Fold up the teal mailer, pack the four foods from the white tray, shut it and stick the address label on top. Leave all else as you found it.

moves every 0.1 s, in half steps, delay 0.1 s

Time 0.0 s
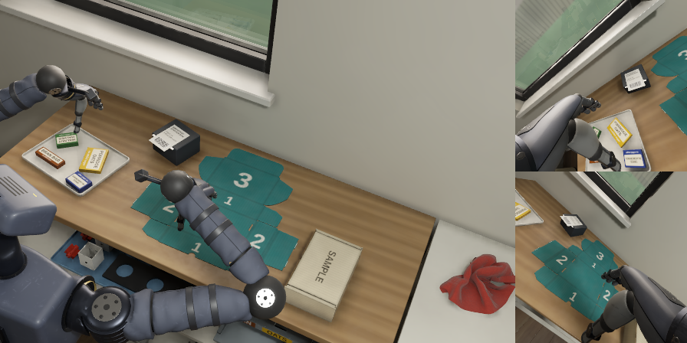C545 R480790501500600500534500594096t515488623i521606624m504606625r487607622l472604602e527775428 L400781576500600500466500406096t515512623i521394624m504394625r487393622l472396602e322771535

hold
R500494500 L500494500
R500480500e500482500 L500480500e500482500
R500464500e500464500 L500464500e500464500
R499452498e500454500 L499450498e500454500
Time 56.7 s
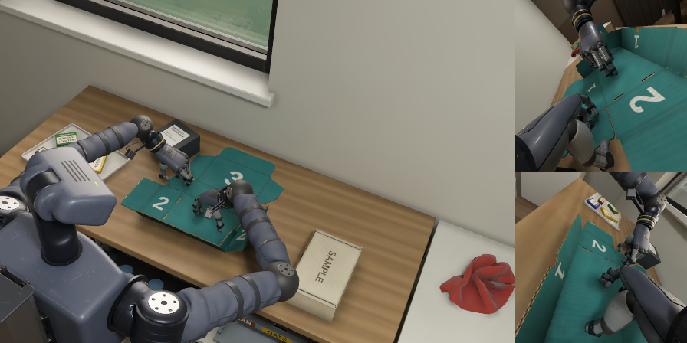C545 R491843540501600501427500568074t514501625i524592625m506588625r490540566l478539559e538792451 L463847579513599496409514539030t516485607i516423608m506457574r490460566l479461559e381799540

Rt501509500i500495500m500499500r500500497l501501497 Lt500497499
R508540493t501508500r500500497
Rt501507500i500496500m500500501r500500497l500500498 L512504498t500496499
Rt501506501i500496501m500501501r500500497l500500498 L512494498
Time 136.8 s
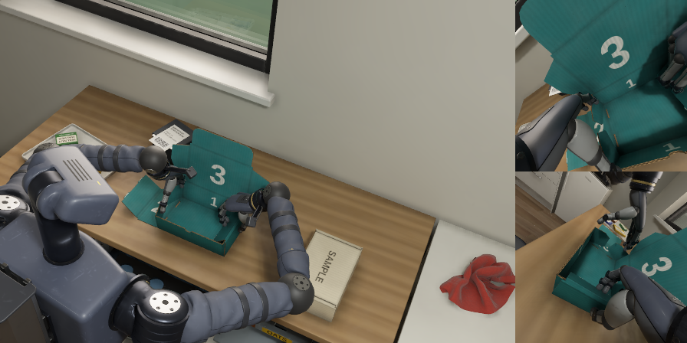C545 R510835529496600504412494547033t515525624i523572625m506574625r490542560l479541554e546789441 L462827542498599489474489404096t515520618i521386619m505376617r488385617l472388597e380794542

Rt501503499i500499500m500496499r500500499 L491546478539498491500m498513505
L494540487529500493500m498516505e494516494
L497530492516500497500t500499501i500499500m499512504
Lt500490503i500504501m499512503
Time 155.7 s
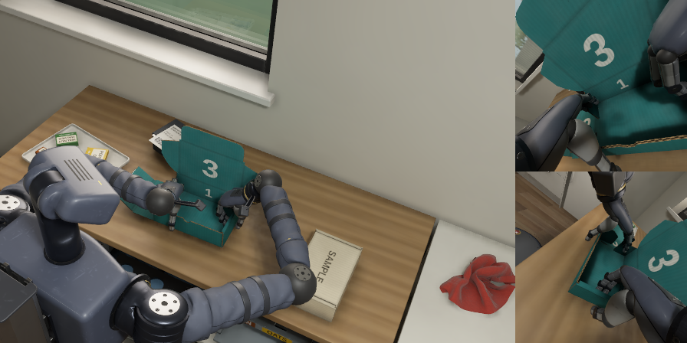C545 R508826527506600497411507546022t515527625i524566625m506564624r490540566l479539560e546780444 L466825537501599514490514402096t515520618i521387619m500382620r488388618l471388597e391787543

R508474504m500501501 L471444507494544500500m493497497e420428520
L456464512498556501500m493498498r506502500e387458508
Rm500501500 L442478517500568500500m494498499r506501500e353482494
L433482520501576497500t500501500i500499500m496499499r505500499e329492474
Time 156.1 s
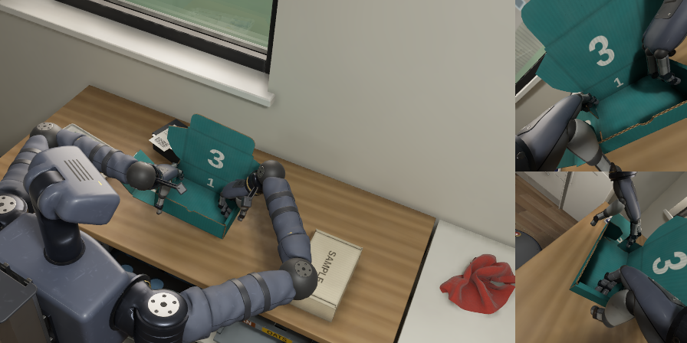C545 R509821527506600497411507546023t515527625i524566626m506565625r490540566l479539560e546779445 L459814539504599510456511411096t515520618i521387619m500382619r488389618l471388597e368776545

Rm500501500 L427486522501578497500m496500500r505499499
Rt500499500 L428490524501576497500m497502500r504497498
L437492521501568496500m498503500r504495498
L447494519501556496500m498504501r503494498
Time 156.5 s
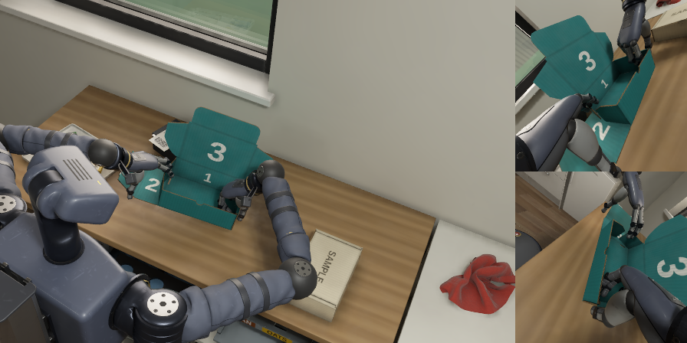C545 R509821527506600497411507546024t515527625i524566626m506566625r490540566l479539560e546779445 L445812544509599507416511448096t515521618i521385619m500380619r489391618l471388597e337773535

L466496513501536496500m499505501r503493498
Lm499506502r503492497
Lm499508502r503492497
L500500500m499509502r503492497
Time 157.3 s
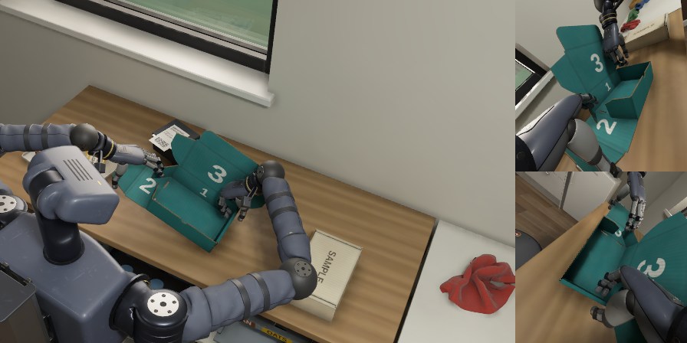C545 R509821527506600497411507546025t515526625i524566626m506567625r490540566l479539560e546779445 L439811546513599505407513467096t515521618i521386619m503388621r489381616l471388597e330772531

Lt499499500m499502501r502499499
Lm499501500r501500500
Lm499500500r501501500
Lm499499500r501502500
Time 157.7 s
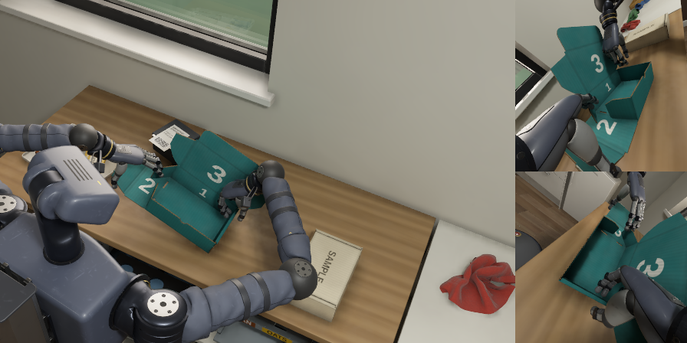C545 R509821527506600497411507546025t515526625i524566626m506567625r490540566l479539560e546779444 L439811545513599505407513466096t515520618i521386619m503389621r489381615l471388597e330772530

L499506498500498500500r501503501
L497522492500486500500m500498500
L496538487500474500500r500503501
L497548484500464500500m500497499r500503501
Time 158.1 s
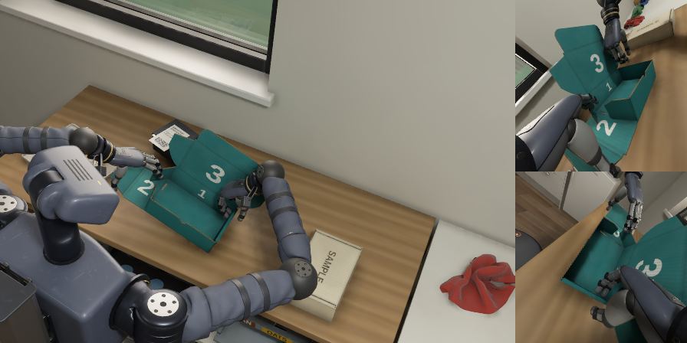C545 R509821527506600497411507546025t515526625i524566626m506567625r490540566l479539560e546779444 L438815544512599506410513457096t514520618i521386619m504387621r488384616l471388597e330773530

L501550483502462499500t501501500r500502501
L505546484502464499500r500501501
L510542484500466500500
L512540485500468500500m501500500r499499500e540528520
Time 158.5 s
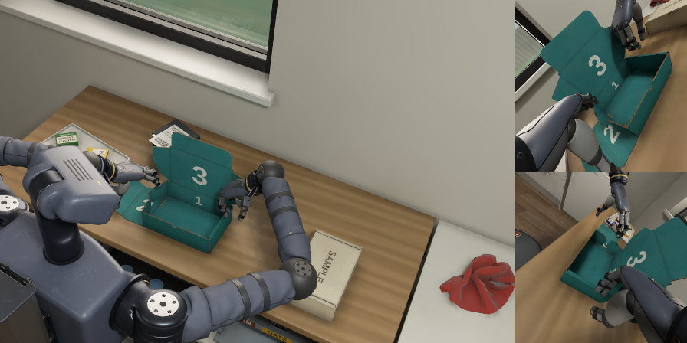C545 R509821527506600497411507546025t515526625i524566626m506567625r490540566l479539560e546779444 L439825541510599509425514435096t515521618i521386619m503385621r488386617l471388597e335780533

L512538485500470500500
L513534489500472500500
L512530492500476500500
L510526492500480500500
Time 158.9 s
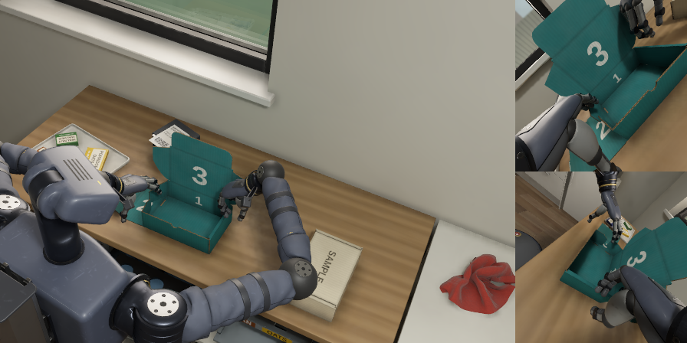C545 R509821527506600497411507546025t515526625i524566626m506567625r490540566l479539560e546779444 L441832539509599511440514421096t515521618i521386619m504385621r487385617l471388597e344786536

L509522495501484502500
hold
hold
L500504500r500503501
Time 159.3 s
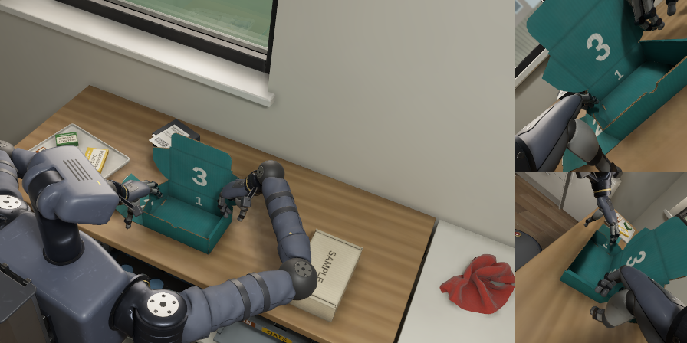C545 R509821527506600497411507546025t515526625i524566626m506567625r490540566l479539560e546779444 L443835538507599513446515417096t515521618i521386619m504385621r487383616l471388597e348789537

Lr501503501
R495500497
R480504490500498500500 Lr501504502
R470508485
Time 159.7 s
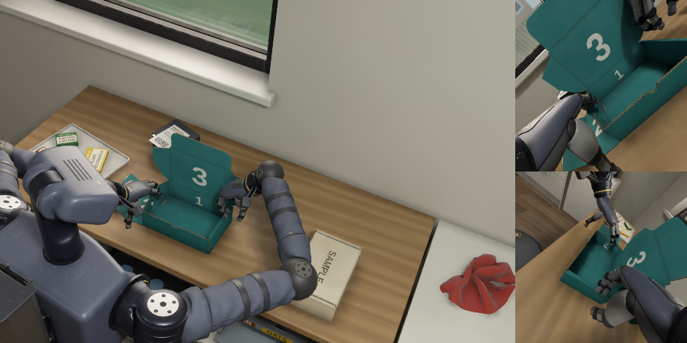C545 R507821526506600497411507545025t515526625i524566626m506567625r490540566l479539560e546779444 L443835538507599513446515417096t516521618i521386619m504385621r488383616l471388597e348789537

R475512487 Lr500504502
R487516494
R497520499 Lr500504502
R501524502
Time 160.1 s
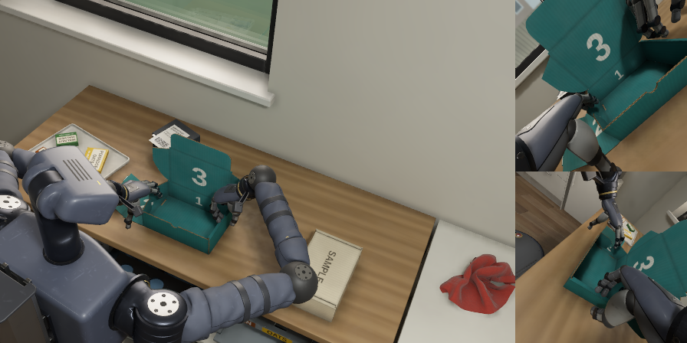C545 R504825524506600497411507545025t515526625i524566626m506567625r490540566l479539560e546781443 L443835538508599513446515417096t516521618i521386619m504385621r488384617l471388597e348789537

R503532501 Lr500504502
R504540499e500514494
R508548497i500504501e501510496
R511550496i501506502m500503501e501510496 Lr500501500
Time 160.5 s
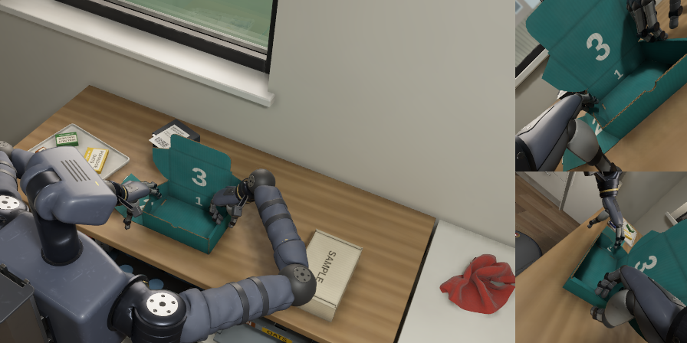C545 R502826525505600499411504545020t515526625i523561623m506563623r490540566l479539560e546782443 L442835537507599512446514417096t515521618i521386619m504385621r488387618l471388597e348789537

R515550495i501508503m500505502e499516496
R515546495i501510504m500506503 Lr500500499
R513538496i501511504m500507503 Lr500499499
R512530498i502512505m501507504
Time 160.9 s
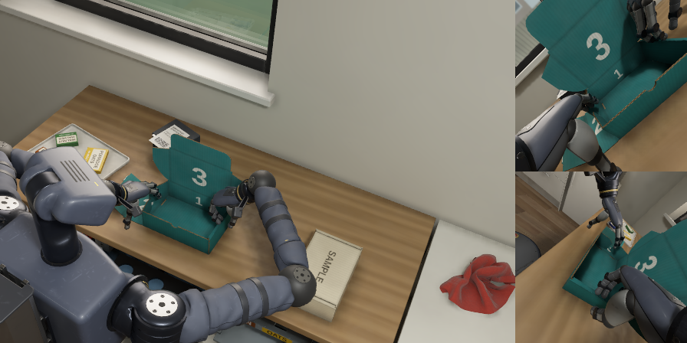C545 R503826525504600499411504545021t515527625i523562623m506564624r490540566l479539560e547782442 L442835537507599512446514417096t515521618i521386619m504385621r488387617l471388597e348789537

Ri502512505m501507504 Lr500498499
Ri502512504
R508534497i502512503m500506502 Lr500498500
Ri502513502
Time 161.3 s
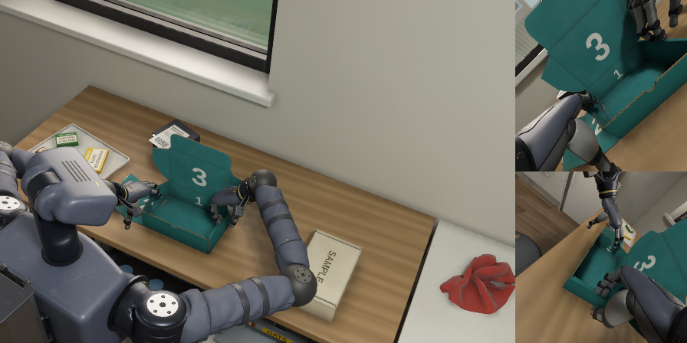C545 R503826524504600499411504545024t515527625i524565626m507567626r490540566l479539560e547782442 L442835538507599512445514417096t515521618i521386619m504385621r487385617l471388597e348789537

R506528498
R506502498
R495482504497500497500t500498500i501515501m500506501
R464480518500506500500i501513500
R434486530503512501500t500496500i499501499m500501499
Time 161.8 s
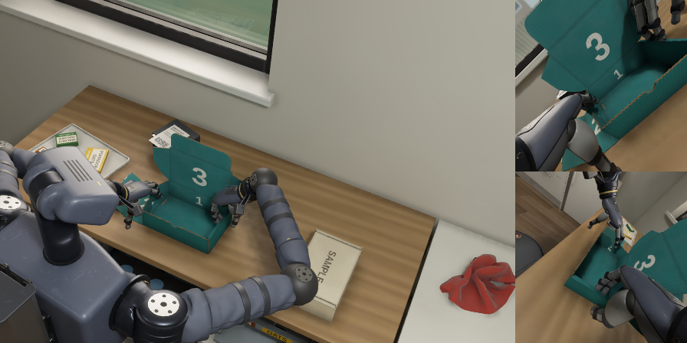C545 R503824525505600497411506546035t515526625i525578627m507573627r490540566l479539560e546781444 L443835538507599512446514417096t515521618i521386619m504385621r487384617l471388597e348789537

R410498540503518503500t500496500i499494499e475494544
R411510542504518505500t500496500m500499499
R444534527501512504500
R480556509
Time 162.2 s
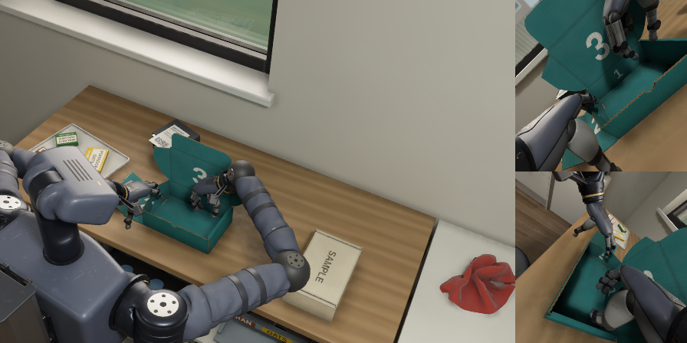C545 R485824533502600499417502556037t515521625i524574626m507573626r490540566l479539560e541782452 L442835538507599512445514417096t515521618i521386619m504385621r487384617l471388597e348789537

R500574500
R501580497503500501500
R499570498
R500554500e495520497
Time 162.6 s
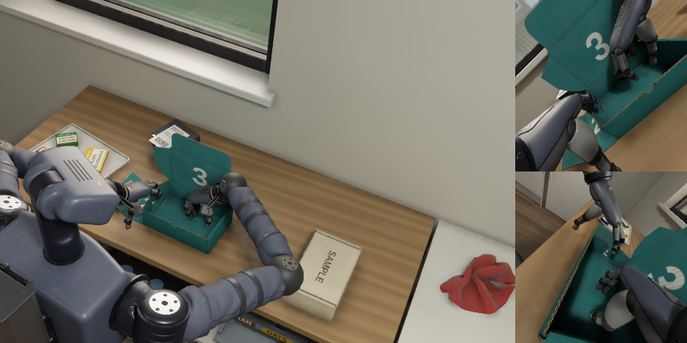C545 R484840533501600499418502557037t515521625i524574626m507573626r490540566l479539560e539790451 L443835538507599512445514417096t515521618i521386619m504385621r487385617l471388597e348789537

R501540502
R504532499
R504534499
Rt501501500m500502500
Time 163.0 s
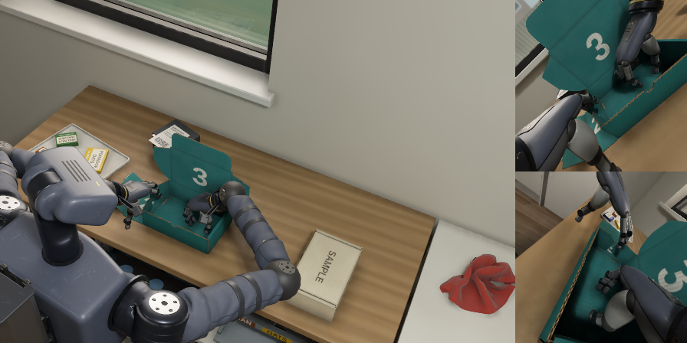C545 R484843534501600501418500557036t514520624i524572625m507572625r490540566l479539560e538790451 L442835537507599512445514417096t515521618i521386619m504385621r487385617l471388597e348789537

hold
hold
Rt501502500i499503500 L490482509500506500500
L478466518500510500500
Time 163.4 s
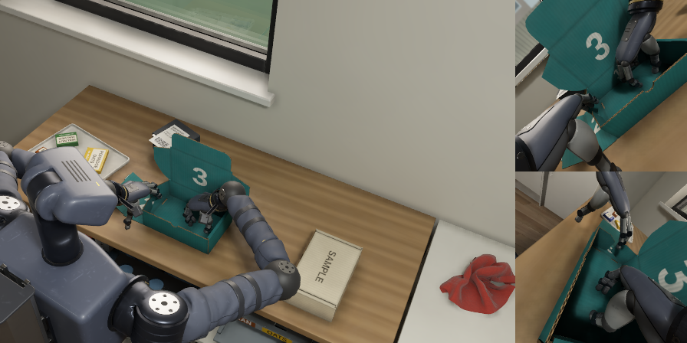C545 R484843534501600500418500557037t515519624i524571625m506573625r490540566l479539560e538790452 L442835537507599512445514418096t515521618i521386619m504385621r487385617l471388597e346788537

Rt501503500 L468474538500512500500
Rt501502500 L466494556498512501500
Rt501508499i500498500m500497500r500500499l500500499 L473504559497510499500
Rt501514498i500495500m500494499r500500497l501500497 L485510551499508498500
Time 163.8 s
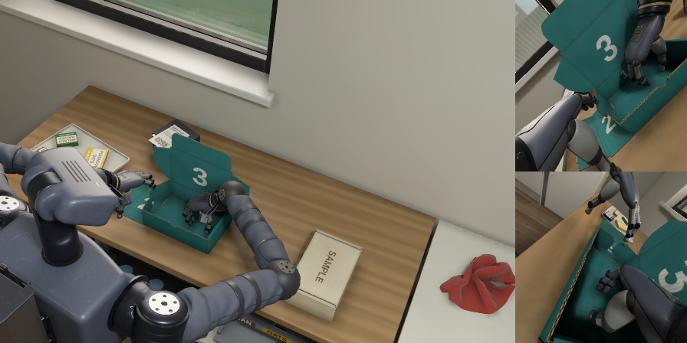C545 R484843534501600500418501557038t515520624i523572624m507573625r490540566l479539560e538790452 L435830546508599511438514423096t515521618i521386619m504385621r487385617l471388597e335782532

Rt502518496i499493499m499493498 L498526532500504500500
Rt501518497r500500497l501500497 L508540512e509510503
R507532496t501509499i499495500m500499500r500500497l500500497 L520532485500490500500e532518515
Rt500497501i500499501m500502501 L531514467500480500500
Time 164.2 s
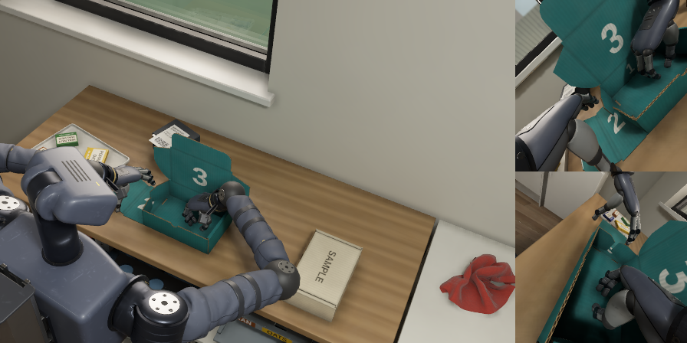C545 R483844534500600501418499557017t516535621i523568623m506566623r491540562l479539556e538791452 L435836550509599511437514424096t515521618i521386619m504385621r487385617l471388597e336783532

Rt499493502i500501502m500503502r500500497l500500498 L546504460500476500500
Rt499491502m500503501l500501498 L554502465500476500500
Rt499491502i500502501m500503501r499501499l500501499 L556502473501478502500
Rt499491502i500502501m500503501r499502500l500501500 L551502481499482503500
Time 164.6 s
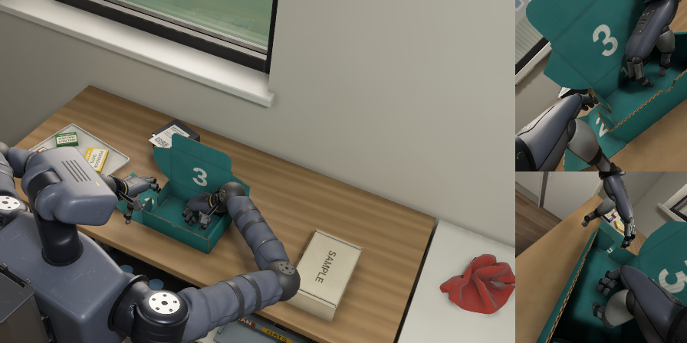C545 R483844534499600501418499557020t516533622i523569624m506568624r491540559l479540553e539791451 L444836542508599512451515414096t515521618i521385619m504385621r487385617l471388597e353791538

Rt499491502m500503501r500501502l500500502 L525494492
Rt499490502i500502501 L496482501500502500500
Rm500503501r500500503l500500503 L476458510500512500500
Ri500502501 L468438517500520500500e439446495
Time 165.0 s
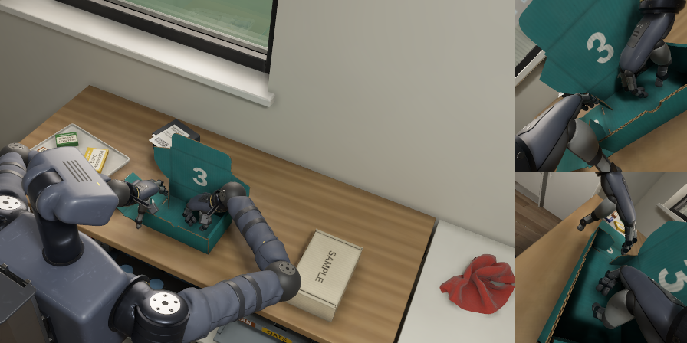C545 R483844534499600501418499557023t516531622i523570624m506569624r490541561l478540555e539791451 L447833540506599513454514412096t515521618i521386619m504385621r487385617l471388597e354790539

Rr500500502l501500502 L459430524500532500500
Rt500492502l501499501 L452434528498544501500
Rr500499501 L451444529498558501500
Rl500500501 L456452525498568501500
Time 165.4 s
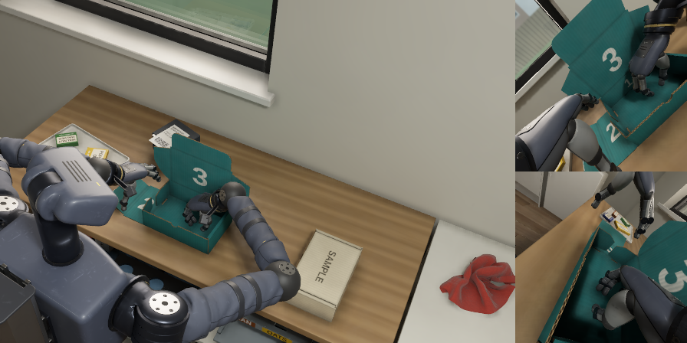C545 R483843534500600501418499557025t515530622i523571624m506570624r490541563l479539557e539791451 L438819544509599510433514427096t515521618i521386619m504385621r487385617l471388597e334777532

Rr500500501l500500501 L468462513500568500500
Rt500493502 L482470502499560498500
L493482498499540498500
hold
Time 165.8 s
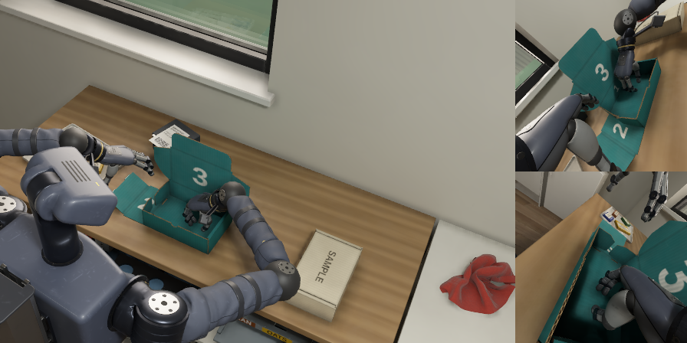C545 R484843534500600501418500557027t515528623i523571624m506570624r490541564l479539558e539791451 L431810546513599506408514465096t515521618i521386619m504385621r487385617l471388597e323772525

hold
hold
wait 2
L504506505
L506508506
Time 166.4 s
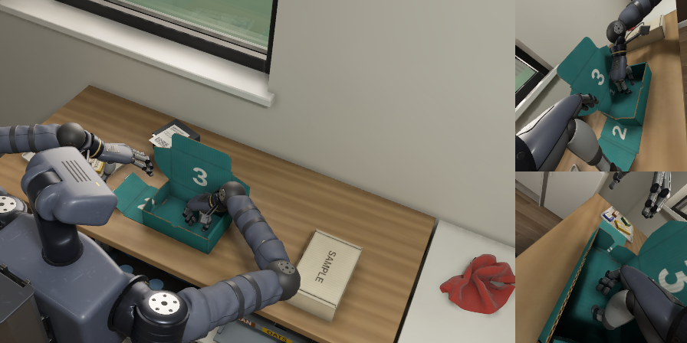C545 R483843534500600501418500557027t515529623i523571624m506570624r490541564l479539558e539791451 L431810545514599505406514468096t515521618i521386619m504385621r487385617l471388597e323772525

hold
L504504505
hold
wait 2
Lt500499501i500502501m500501500r500503501
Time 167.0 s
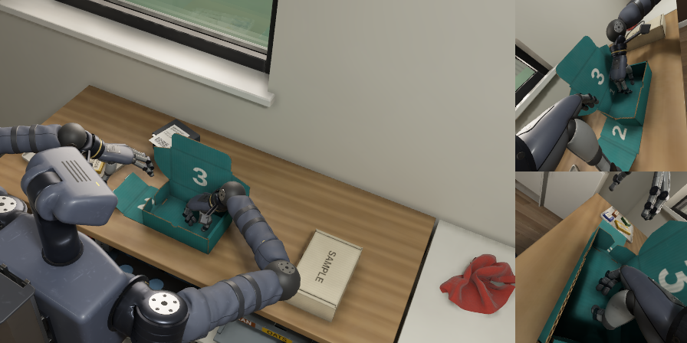C545 R483843534500600501418500557027t515528623i523571624m506570624r490541564l479539558e539791451 L431811546513599505406514468096t515521618i521386619m504385621r487385617l471388597e323772525

Lt500496503i501504503m500503502r499522502l501510506
Lt500493504i502507504m501506503r501559489l504541509
Lt500492504i502507504m502507504r503568458l507567488
Lr502544450l506557458
Lm501503502r502514467l504527456
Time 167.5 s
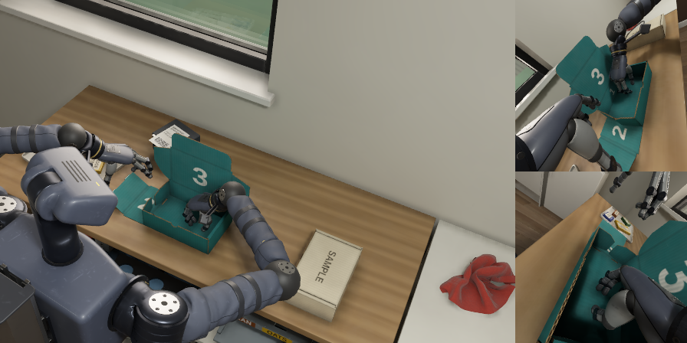C545 R483843534500600501418500557027t515528623i523571624m506570624r490541564l479539558e539791451 L431811546513599505406514468096t515514622i523393624m506392624r489455590l476449597e323772525

Ll501504478
Lr500500498
Lr500500496l500499497
L504502507500506500500t500495502i500503501m500503500
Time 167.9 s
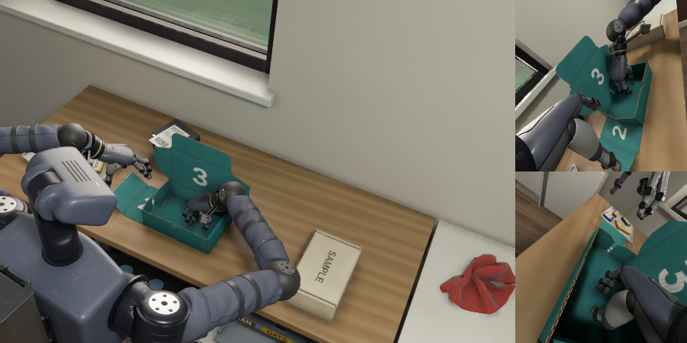C545 R483843534500600501418500557027t515528623i523571624m506570624r490541564l479539558e539791451 L431811546513599505406514468096t515512623i523394624m506394626r490460569l479462563e323772525

L503502509500510500500t500496501i500504501m500504500
L502504512499514498500t500496501i500505501m500504500
L500504513499514498500t500495500i500505500m500505500
L499504515501516496500i500505500m500505500
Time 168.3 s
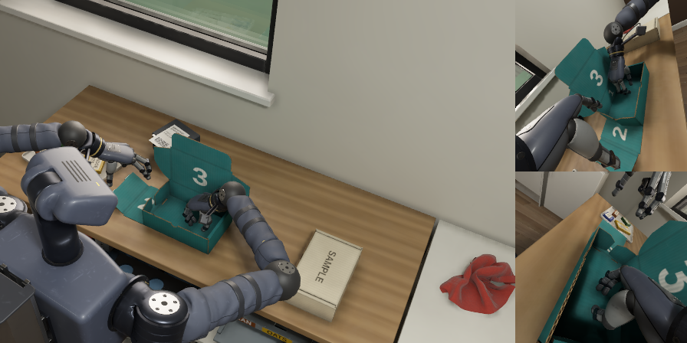C545 R483843534500600501418500557027t515529623i523571624m506570624r490541564l479539558e539791451 L431811547515599504404515475093t515507624i523400626m506398625r490460566l478461560e323772525

L499504517501518496500t500495500i500504500m500505500
L497504518500520494500t499496500i500504500m500505500
L495504516499520492500t499495500i500505500m500505500
L493504517501520491500t500495500i501504500m500505500
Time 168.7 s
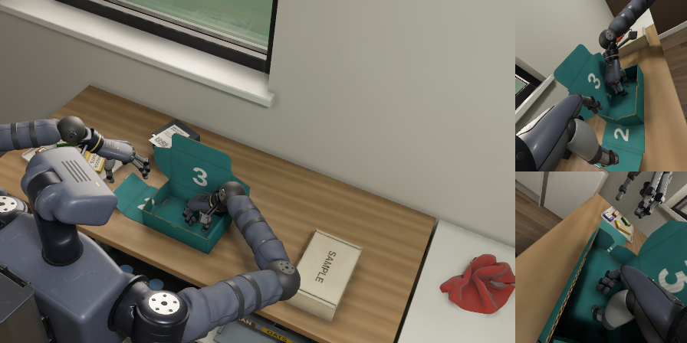C545 R483843534500600501418500557027t515529623i523571624m506570624r490541564l479539558e539791451 L431811550519598502403519489081t515501624i523406625m506405625r490460566l478461560e322773524

L492506520501520491500t500495500i501505500m500505500
L492508520499522492500t500495500i500505500m500505500
L490506520499522490500t500495500i500505500m500505500
L490506520498522488500t500495500i500505500m500505500
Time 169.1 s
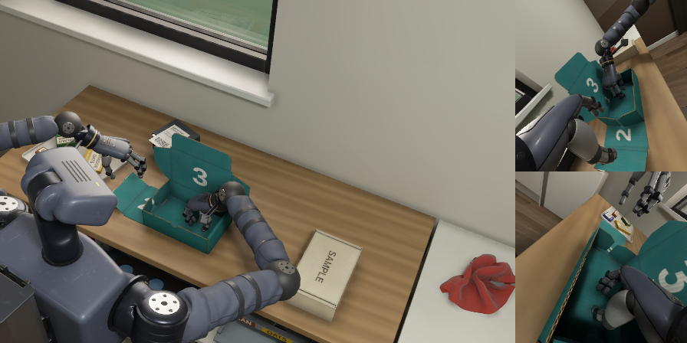C545 R483843534500600501418500557027t515528623i523571624m506570624r490541564l479539558e539791451 L429812553526597499404526504068t515495624i524412625m506411625r490460566l478461560e322774524

L488508521498520488500t500496500i500505500m500505500
L488508521498520488500t500496500i500505500m500505500
L485510520498518488500t500496500i500505500m500505500
L485508518498518486500t500496500i500505500m500505500
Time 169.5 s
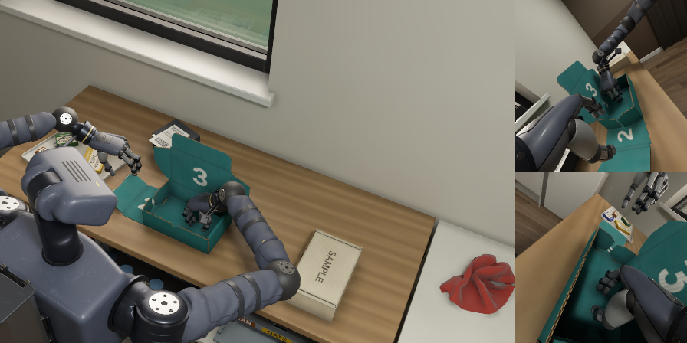C545 R483843534500600501418500557027t515528623i523571624m506570624r490541564l479539558e539791451 L426813556535594494408535518056t515489624i524419625m506417625r490460566l478461560e322776524

L483512518496518487500t500496500i500505500m500505500e503506501
L475524521494516481500t500496500i500505500m500505500e505512503
L468538523492516475500t500492500i500505500m500505500e504518501
L459560528487516468500t500496500i500505500m500505500e511536503
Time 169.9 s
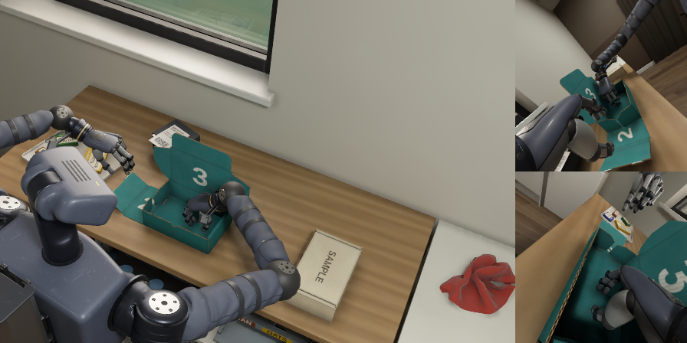C545 R484843534500600501418500557027t515529623i523571624m506570624r490541564l479539558e538791452 L421816559545588486416548527045t515484624i524425625m506424625r490460566l478461560e323779524

L456574531487514466500t500492500i500505500m500505500e520556504
L461578528487512468500t500496500i500505500m500505500e528572501
L475572519490508476500t500496500i500504500m500505500e532572500
R507532496 L501562504494504487500t500499500i500501500m500501500e529560499
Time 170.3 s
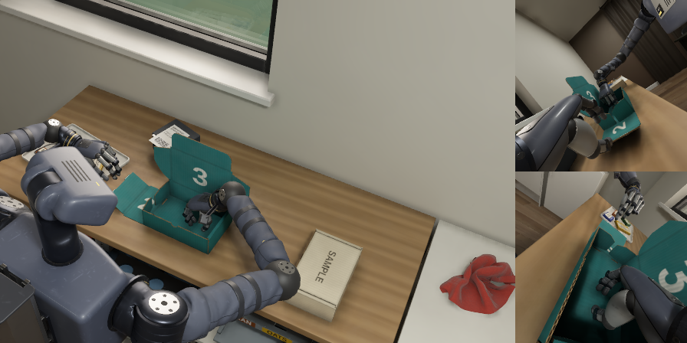C545 R483843534500600501418500557027t515528623i523571624m506570624r490541564l479539558e539791451 L412829564563573473433568529031t515477624i524431625m506430626r490460566l478461560e328792525

L527548491t500495499i500503499m500502499r500500499e522546497
L545536483t500497500i500501500m500501500r500499500e519542494
L549526482t500496499i500502499m500503499r500500499e516538492
L532516489t501492498i499504499m500505499r500500498l501500498e509524495
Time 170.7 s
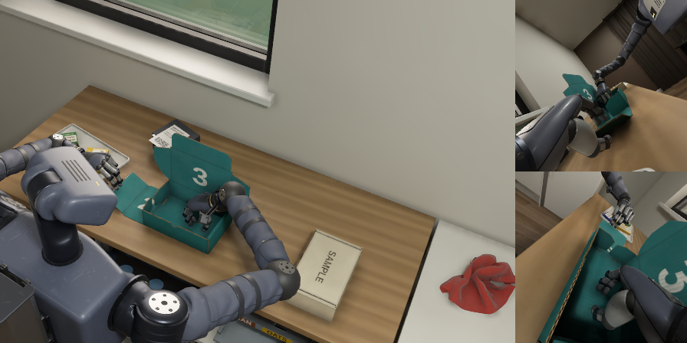C545 R483843534500600501418500557027t515528623i523571624m506570624r490541564l479539558e538791452 L418839561565570471436571529025t515473624i524434625m506433625r490460566l478461560e333802523

L512506498t500497500i500504500m500504500r500500501l501500500
Li500502501m500503501r500500501
Lt499500501i500502501m500503501
Lt500498500i500504500m500504500
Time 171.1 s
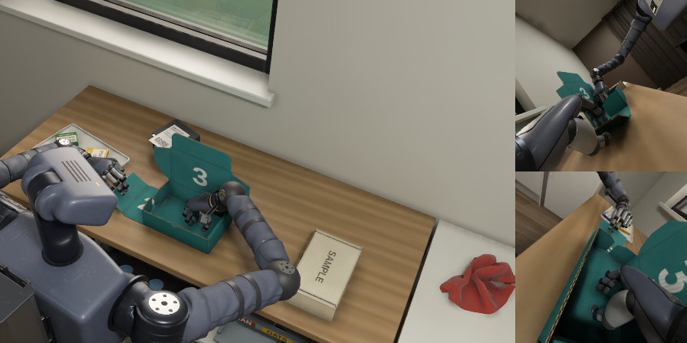C545 R483843534500600501418500557027t515528623i523571624m506570624r490541564l479539558e538791452 L420840560565571472435571529017t515470624i524437625m506437625r490460566l479461560e333802523

Lt500497500i500505500m500505500
Lt500497500i500505500m500505500
Lt500497501i500505500m500505500
Lt500497501i500505500m500505500
